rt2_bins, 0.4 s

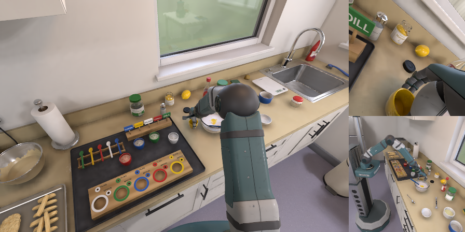R 696 41 36, 0 0 -100, 100 4 0, 58, tips 15 8 124, 24 80 126, 6 81 126. Base. Head -2 44. Camera 22 171 752, 71 -2 -70, -3 -100 0

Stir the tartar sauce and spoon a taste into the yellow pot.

0 128 128 130 128 128 128 73 128 129 128 128 131 128 128 131 128 128 128 128 128 128
